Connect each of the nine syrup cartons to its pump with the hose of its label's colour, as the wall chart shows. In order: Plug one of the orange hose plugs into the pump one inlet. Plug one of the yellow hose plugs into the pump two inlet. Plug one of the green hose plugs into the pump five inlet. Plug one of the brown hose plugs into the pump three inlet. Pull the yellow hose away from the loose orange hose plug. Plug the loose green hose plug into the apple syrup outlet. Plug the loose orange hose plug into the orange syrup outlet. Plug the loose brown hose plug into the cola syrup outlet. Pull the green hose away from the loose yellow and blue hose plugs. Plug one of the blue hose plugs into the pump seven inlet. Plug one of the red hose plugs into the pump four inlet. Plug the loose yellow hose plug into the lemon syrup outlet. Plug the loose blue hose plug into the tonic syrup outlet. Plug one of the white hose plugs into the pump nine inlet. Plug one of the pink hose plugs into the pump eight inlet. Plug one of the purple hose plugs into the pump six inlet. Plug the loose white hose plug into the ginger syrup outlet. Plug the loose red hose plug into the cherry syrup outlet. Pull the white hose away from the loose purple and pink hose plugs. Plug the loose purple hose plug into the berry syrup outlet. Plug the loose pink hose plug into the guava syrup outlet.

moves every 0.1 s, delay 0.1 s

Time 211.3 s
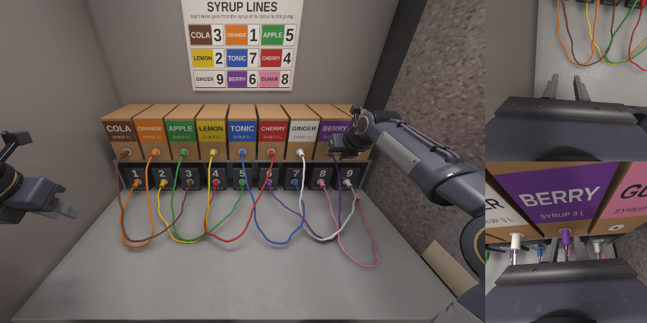C531 R580580396500570571600500500029e577548278 L402578322500590543600500499030e407553224 E500531

R505480473500501500500
R511491476499503500500
R520510484498505501500
R528527490498507501500
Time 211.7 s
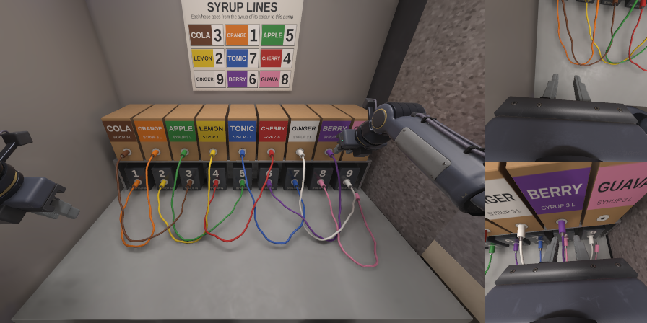C531 R583574386502571571600500497029e578545269 L402578323500590543600500499030e407553225 E500531

R533538495498508500500
R535543496498509500500
R534544496498509501500
R534543496498509501500
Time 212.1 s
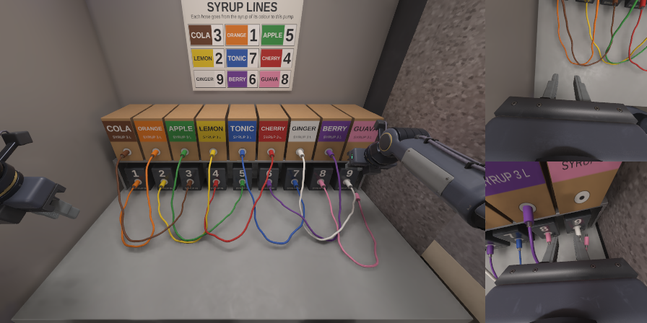C531 R596590384510573568599500485029e579545267 L402578323500590543600500499030e407553225 E500531

R534542496498509501500
R531538496498508500500
R523529497499506500500
R515518498500504500500
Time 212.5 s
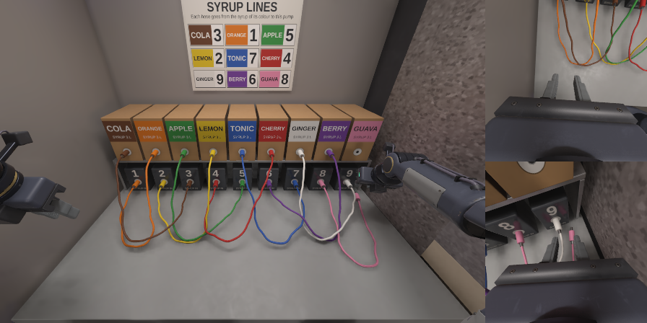C531 R610607383517575564596501473029e581547271 L402578322500590543600500499030e407553225 E500531

R507508498
R503502498500501500500
hold
hold
hold
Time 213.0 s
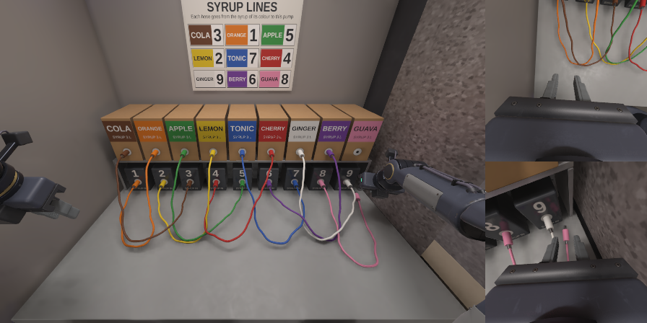C531 R612611383519575563596501470029e582548272 L402578323500590543600500499030e407553225 E500531

hold
R500506503499500500492
R501514507
R503524513498500500500
R504529514
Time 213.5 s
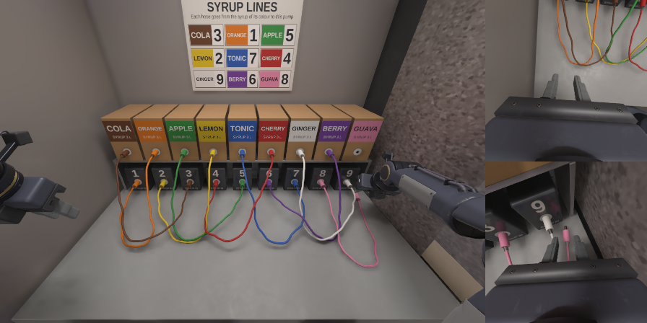C531 R613615385519576562596501470029e582549275 L402578323500590543600500499030e407553225 E500531

R503528512499500500500
R502522508
R501514504
R501509502
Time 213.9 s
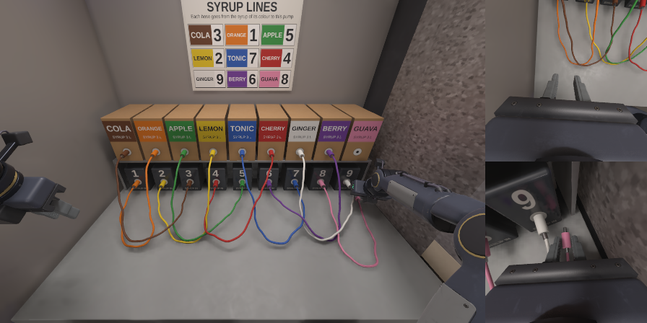C531 R614625390519577561596500470021e584553283 L402578322500590543600500499030e407553224 E500531

hold
R500501500
hold
R500499499500500500479
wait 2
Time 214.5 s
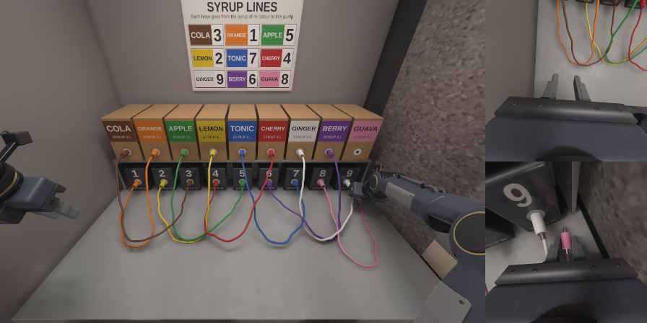C531 R614628391519577561596500471021e584554284 L402578322500590543600500499030e407553225 E500531

hold
hold
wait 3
R500494499
R500488499
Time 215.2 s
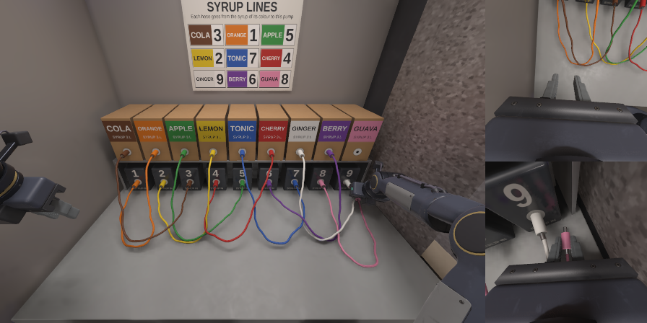C531 R614628391519577561596500470016e584554284 L402578322500590543600500499030e407553225 E500531

R499477499500499500500
R497468498500497500500
R494458498500495500500
R492455498500492500500
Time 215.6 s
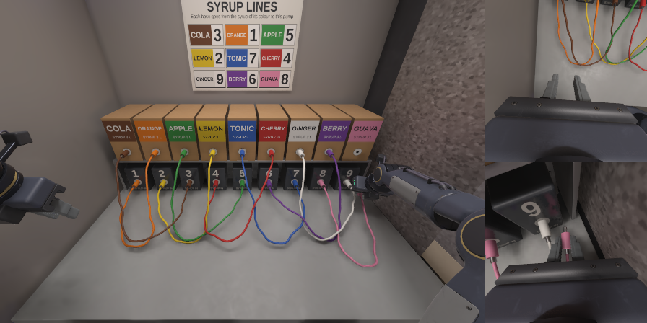C531 R614619390518577562596500472016e583552281 L402578322500590543600500499030e407553224 E500531

R490451497500489500500
R490450497500488500500
R489451498500488500500
R490456500500490500500
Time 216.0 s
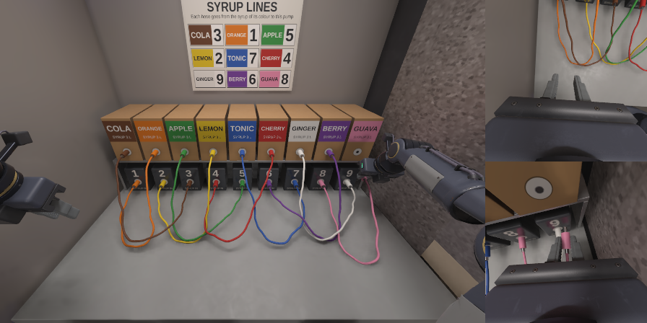C531 R610599390509577563599500486016e584550277 L402578322500590543600500499030e407553225 E500531

R492464503500492500500
R495474507500494500500
R497486508
R499493507500499500500
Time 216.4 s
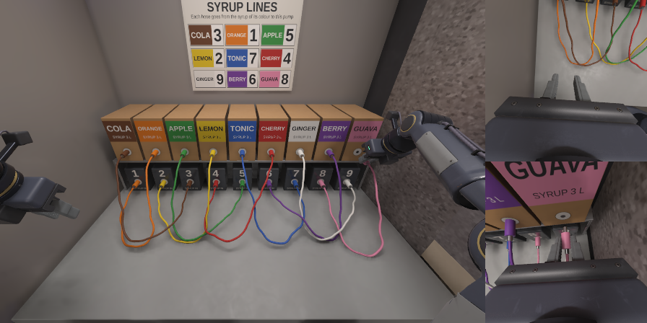C531 R607585391502577564600500498016e584552280 L402578323500590543600500499030e407553225 E500531

hold
hold
R500499499
hold
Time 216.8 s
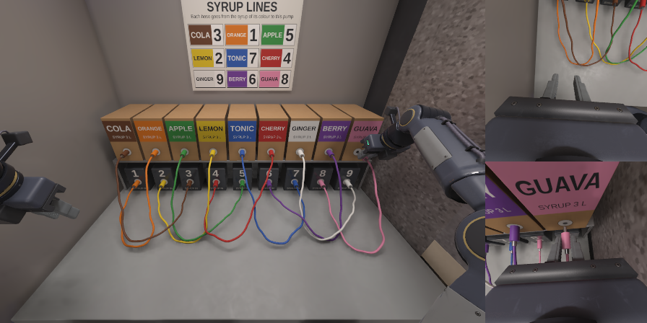C531 R606582393500577564600500499016e584553282 L402578322500590543600500499030e407553224 E500531

hold
R501500501
R501500504501500500500
R501500505
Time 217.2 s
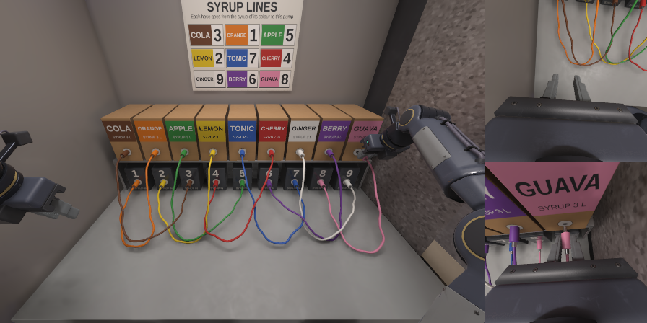C531 R606582394501577564600500499016e584553283 L402578322500590543600500499030e407553225 E500531

R500499505
R500498505
R500499505
R500500506
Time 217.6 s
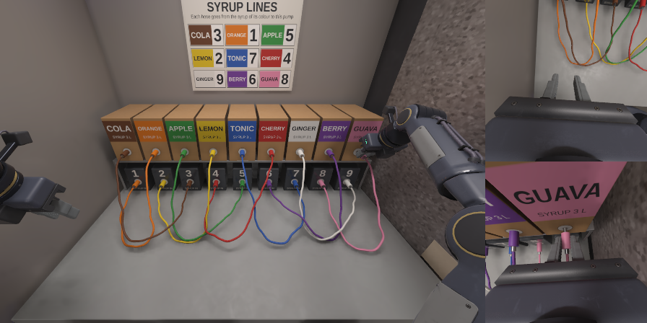C531 R606582396500577564600500499016e584554285 L402578322500590543600500499030e407553225 E500531

R500500507
R500500507
R500500508
R500500509
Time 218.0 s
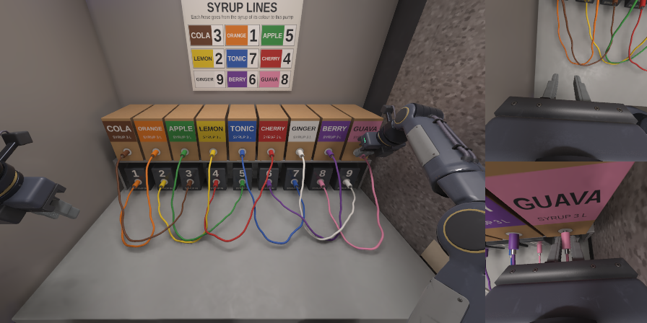C531 R606582398500577563600500500016e584556288 L402578323500590543600500499030e407553225 E500531

R500500511
R500500512
R500500511
R500500514
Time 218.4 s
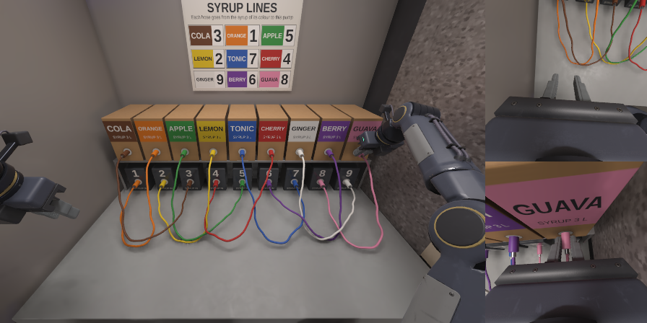C531 R606582400500578563600500499016e584557291 L402578323500590543600500499030e407553225 E500531

R500500501500500500500
R500500500502500500500
hold
hold
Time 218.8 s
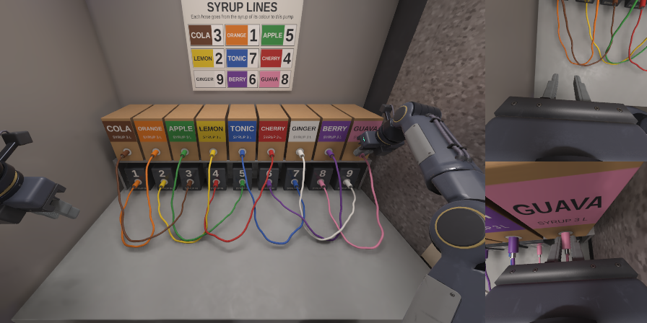C531 R607582399500578563600500499016e584557290 L402578323500590543600500499030e407553225 E500531

hold
hold
R500499499500500500500
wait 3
R500499499500500500513
hold
hold
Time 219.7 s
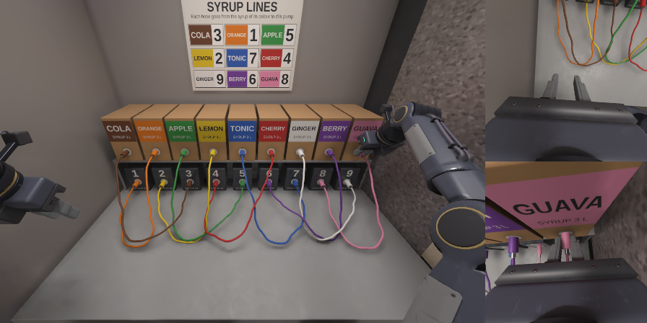C531 R607582399500578563600500500016e584557290 L402578322500590543600500499030e407553224 E500531

hold
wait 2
R500495496501500500500 L500499499500500500540
R499491491 L500499499500500500540
R498486481 L500500499500500500540
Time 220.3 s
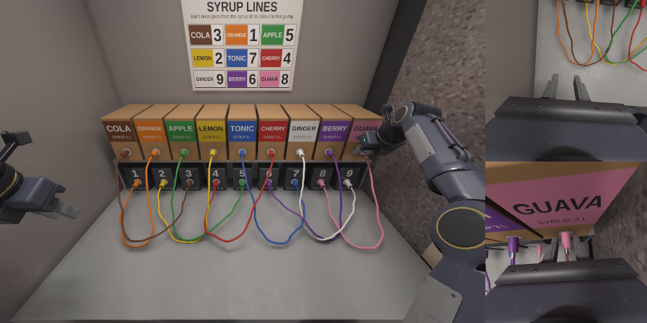C531 R607582399500577563600500499029e584556289 L402578322500590543600500499030e407553224 E500531

R497484471 L500500499500500500540
R495488460498500500500 L500500498500500500540
R493494452496500500500 L500499498500500500540
R492499447495500500500 L500499499500500500540
